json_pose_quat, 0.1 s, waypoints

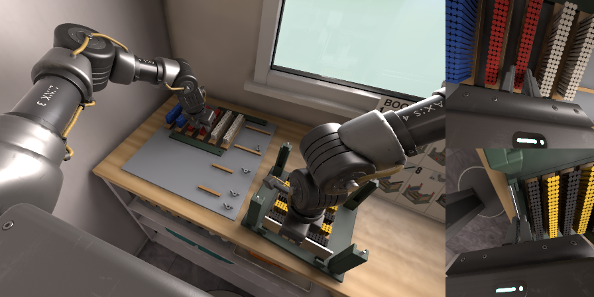R 361 -51 101, 0 -1 -100, 99 -16 0, 5. L 670 333 44, 34 -2 -94, -5 -100 0, 20. Base. Camera 122 30 631, 61 25 -76, 38 -93 0
{"right": {"position": [0.361, -0.051, 0.101], "rotation": [0.002, 0.761, 0.649, -0.002], "gripper": 0.005}, "left": {"position": [0.670, 0.333, 0.044], "rotation": [0.003, 0.984, -0.027, 0.173], "gripper": 0.020}, "base": [0.000, 0.000, 0.000]}

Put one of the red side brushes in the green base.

{"right": {"position": [0.361, -0.051, 0.102], "rotation": [0.005, 0.761, 0.649, -0.004], "gripper": 0.000}, "left": {"position": [0.670, 0.333, 0.043], "rotation": [0.008, 0.984, -0.028, 0.174], "gripper": 0.000}, "base": [0.000, 0.000, -0.001]}
